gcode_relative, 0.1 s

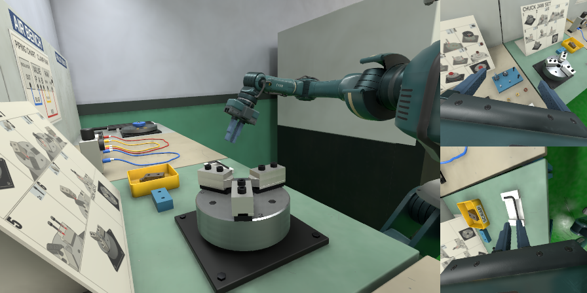R 439 -393 103, 48 11 -87, -85 -21 -49, 12. L 393 318 318, 76 -25 -60, -40 -91 -13, 110. Base. Camera 624 343 263, -19 -95 -24, -98 21 -6

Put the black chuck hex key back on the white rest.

T1 G91 G1 X-4.7 Y-1.1 Z13.0
